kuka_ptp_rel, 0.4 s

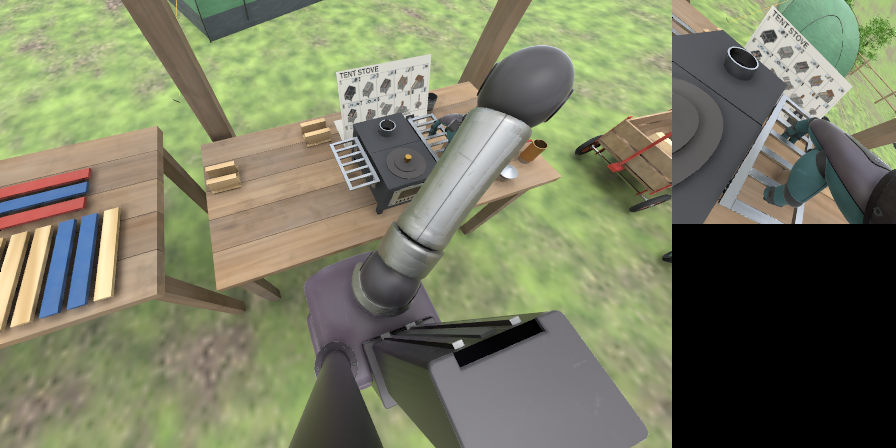R joints 55 43 -1 82 49 43 -91, 469 -423 198, 1 -1 -100, 100 1 1, 74, tips 16 3 124, 24 92 125, 6 92 125, -10 43 56, -22 42 51. Torso joints 597. Base. Camera 0 132 801, 41 -14 -90, -32 -95 0

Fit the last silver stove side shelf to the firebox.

PTP_REL {A1 -0.26, A2 1.23, A3 -0.33, A4 0.32, A5 1.66, A6 -0.89, A7 -1.94}
GRIP(60.9)
SET_thumb({thumb_x -1.2, thumb_y -22.4, thumb_z 1.7})
SET_index({index_x 0.9, index_y 12.1, index_z -0.3})
SET_middle({middle_x 0.1, middle_y 11.0, middle_z 1.0})
SET_torso({t1 1.0})
